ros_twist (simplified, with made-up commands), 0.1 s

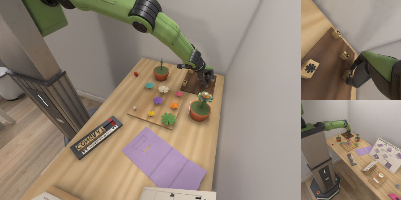R 239 -789 32, -16 -42 -89, 94 -34 0, 11, tips 15 29 124, 15 65 125, 7 44 71, -10 40 63. Base. Camera -437 -713 565, 63 24 -74, 36 -93 -1

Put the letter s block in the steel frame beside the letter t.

twist: {linear: {x: 0.000, y: 0.000, z: 0.000}, angular: {x: 0.00, y: 0.00, z: 0.00}}
gripper: {position: 0.000}
thumb: {thumb_x: 0.000, thumb_y: 0.000, thumb_z: 0.000}
index: {index_x: 0.000, index_y: 0.000, index_z: 0.000}
middle: {middle_x: 0.000, middle_y: 0.000, middle_z: 0.000}
ring: {ring_x: 0.000, ring_y: 0.000, ring_z: 0.000}
cmd_vel: {linear: {x: 0.000, y: 0.000}, angular: {z: 0.00}}
